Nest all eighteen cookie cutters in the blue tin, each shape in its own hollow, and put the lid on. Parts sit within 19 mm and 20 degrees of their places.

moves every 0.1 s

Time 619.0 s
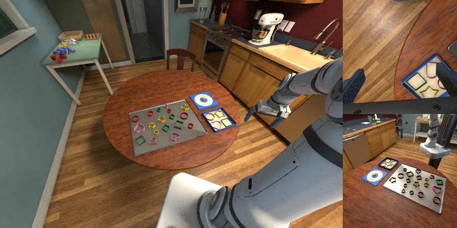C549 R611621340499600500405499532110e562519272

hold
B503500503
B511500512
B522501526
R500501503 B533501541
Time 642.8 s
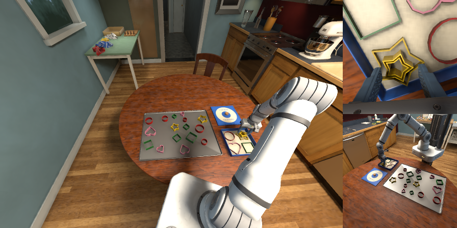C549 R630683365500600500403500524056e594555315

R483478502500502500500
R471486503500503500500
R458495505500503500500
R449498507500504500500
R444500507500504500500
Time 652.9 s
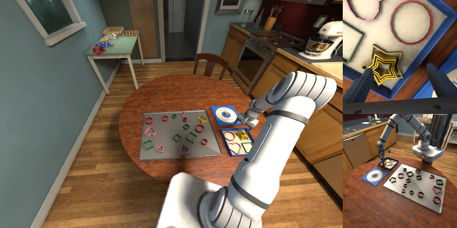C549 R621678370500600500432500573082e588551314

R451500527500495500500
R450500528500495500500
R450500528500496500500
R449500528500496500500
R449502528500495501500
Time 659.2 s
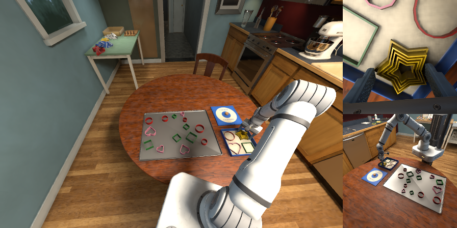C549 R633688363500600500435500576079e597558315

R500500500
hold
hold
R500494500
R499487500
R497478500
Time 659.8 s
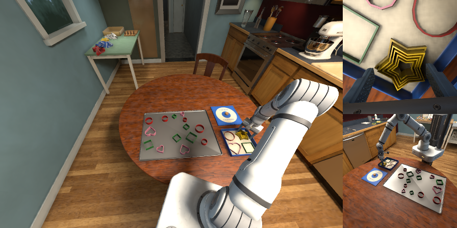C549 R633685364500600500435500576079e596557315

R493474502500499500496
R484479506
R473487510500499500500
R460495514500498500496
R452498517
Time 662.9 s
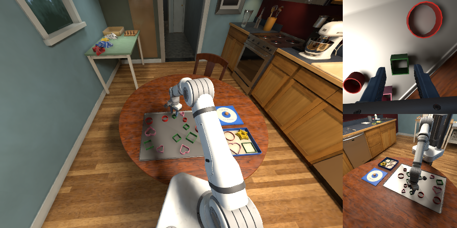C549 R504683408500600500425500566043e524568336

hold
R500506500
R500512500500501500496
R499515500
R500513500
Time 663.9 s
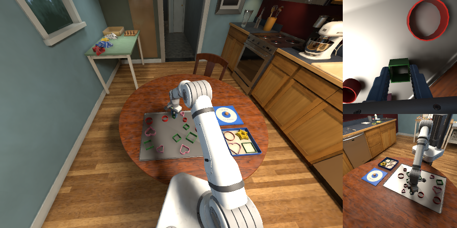C549 R504689408500600500426500567031e523571337

R500499500500500500496
hold
hold
hold
R500494500500500500496
R500487499
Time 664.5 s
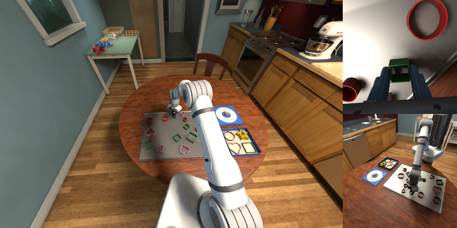C549 R504688408500600500426500567030e523571337

R501475499500499500500
R504468497500498500500
R512470493500496500500
R522479488500494500500
R535489482500492500500
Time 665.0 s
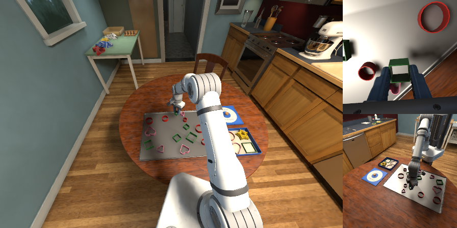C549 R510675404500600500421499562030e527561332

R544496477500491500500
R549500473500492500500
R550500472499492500500
R551500472499492499500
R551500472500491499500
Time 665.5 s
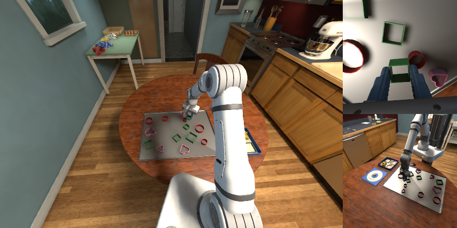C549 R535675391500600500413500550030e539550326

R551500472500491500500
R551500472500492500500
R552500472499492500500
R551500472499492499500
R551499473500492499500
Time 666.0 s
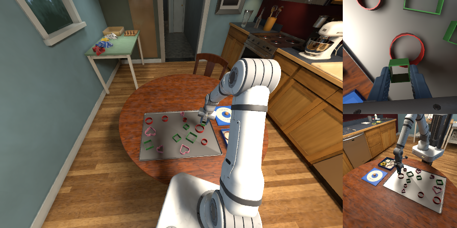C549 R561675378499600500407499536030e553544320

R551500472500492499500
R551500472500491500500
R551500472499491500500
R551500472500492500500
R551500473500492499500
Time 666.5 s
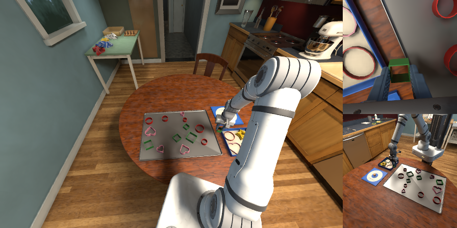C549 R587675364499600501402499522030e568540313

R551500472500492499500
R551500472499492499500
R551501472500492500500
R551502473500491500500
R552505473500491500500
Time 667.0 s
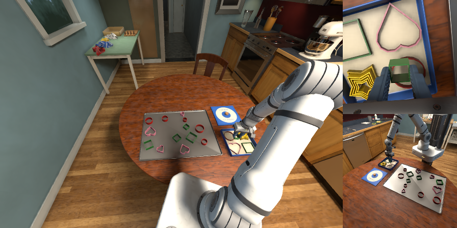C549 R613676351499600501400499507030e582540306

R551507473499492499500
R546507475499492499500
R539507478500492499500
R528505484500493500500
R518503490500495500500
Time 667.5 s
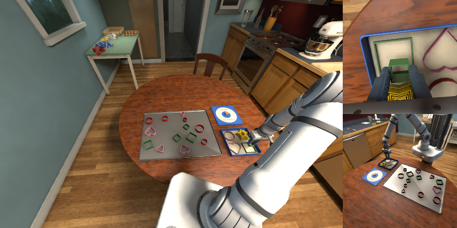C549 R633679340499600500400499494030e595544301

R508501496500497499500
hold
hold
hold
R500506500
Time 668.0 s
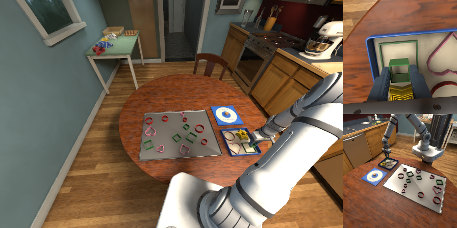C549 R634679340500600500400500492030e596544300

R501513500
R501518500
R500519500
R499516500
R500512500500500500510
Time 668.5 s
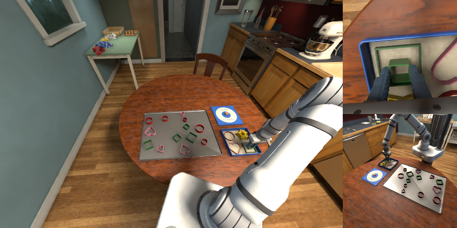C549 R634688340500600500400500492030e599549303

R500506500500500500508
hold
hold
hold
hold
R500494500
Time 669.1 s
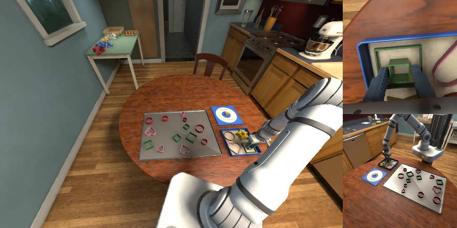C549 R634689340500600500400500492038e600550304

R500487500
R498478500500499500500
R494474502500498500512
R484478506500495500500
R473487511500492501500
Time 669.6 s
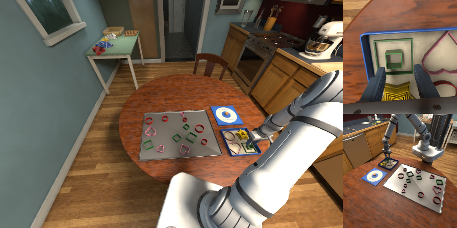C549 R630678341500600500401500488048e595544301

R460495516500491501500
R452499520500491500500
R447500521500491500500
R446500522500491500500
R446500522500491500500
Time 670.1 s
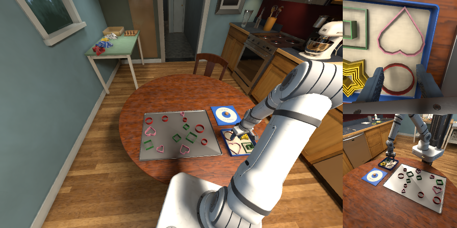C549 R605678351500600500404500472050e581540306

R446500522500491500500
R446500521500490501500
R446500521500490501500
R446499522500491500500
R446500522500491500500
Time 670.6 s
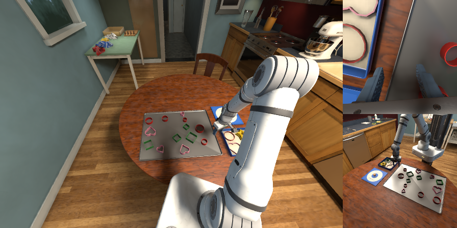C549 R578678361501600500410500457050e566540313

R446500522500491501500
R446501521500491501500
R446502522501491501500
R446504522501491500500
R446507522500491500500
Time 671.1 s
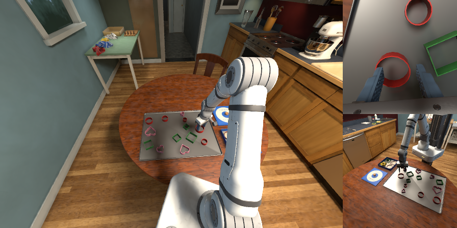C549 R550679372500600500418500443050e550542319

R447508522500491500500
R451508520500491501500
R458507517500491501500
R470506512500492501500
R481503508501494500500
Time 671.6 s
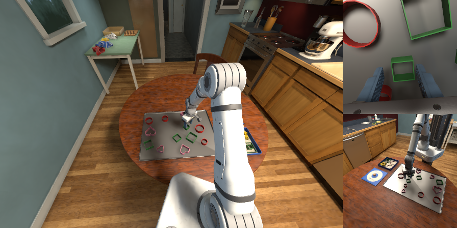C549 R529683380500600499427500431050e537549324

R492501503
hold
R500500500500499501500
hold
R500500500500500500500
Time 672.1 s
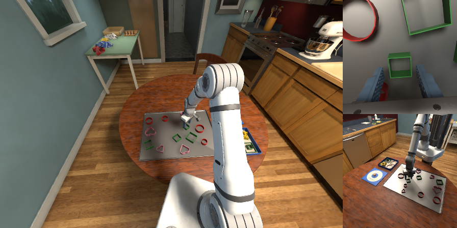C549 R528683381500600500429500429050e536549325

R500503500
R500508500
R500512500500500500496
R500513500
R500510500
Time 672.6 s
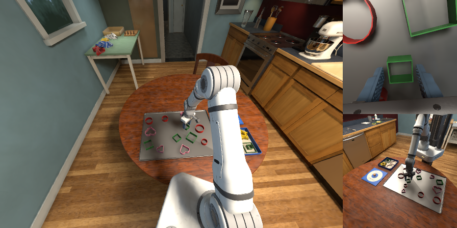C549 R528688381500600500429500430046e536552327

hold
R500501499500500500496
hold
R500500500500500500496
hold
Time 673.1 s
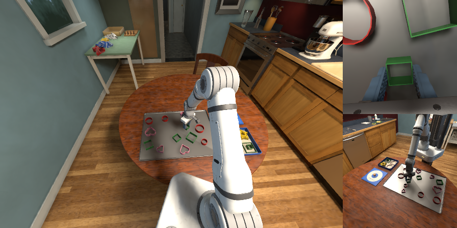C549 R528688381500600500429500430039e536553328

R500500500500500500496
hold
hold
R500494500
R500486499
R502475499
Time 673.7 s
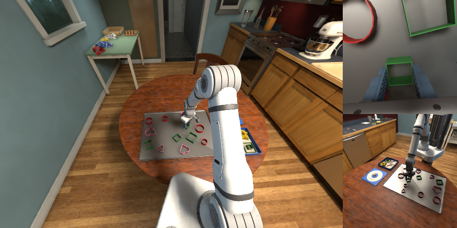C549 R528685380500600500429500430038e536551326

R505468498500501500500
R513471495500504500500
R523479490500508500500
R537490485500509500500
R547496481500509500500
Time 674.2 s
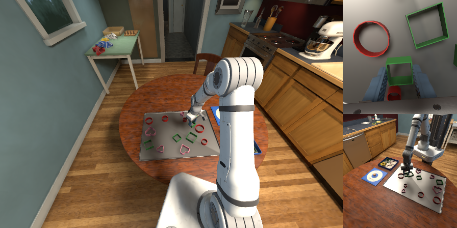C549 R539674376500600500422500437038e542542319

R553500478499509500500
R554500477499510500500
R554500478500509500500
R555500477500509499500
R555500477500509499500
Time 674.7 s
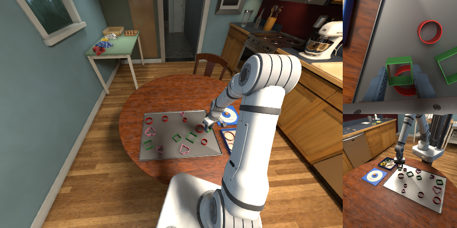C549 R567675365499600500413500451038e557539314

R555500478500509499500
R555499478500509500500
R555500478500509500500
R555500477500509499500
R555500477499509499500
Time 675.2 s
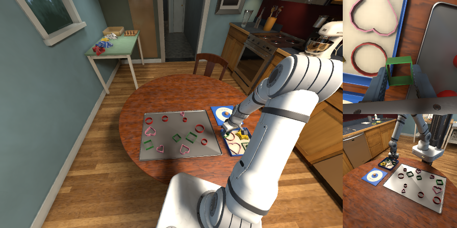C549 R595674354500600501406500465038e572537308

R555501478499510499500
R555503478500510500500
R554505478500509500500
R554506478500509499500
R549507480499509499500
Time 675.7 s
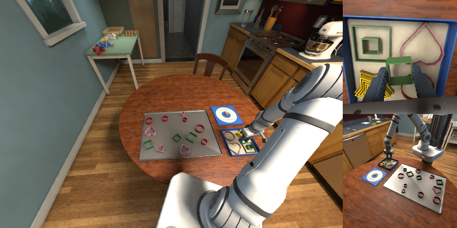C549 R623677344500600500402500481038e588540302

R543507482500509499500
R531505487500508500500
R519503492500506500500
R508501497
R503500499500501499500
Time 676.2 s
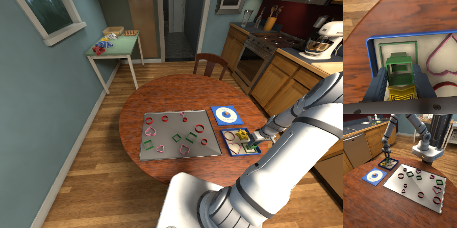C549 R634679339499600500400499491038e596544300

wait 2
R499500500
hold
R500501500
R500504501500501500500
R500508501
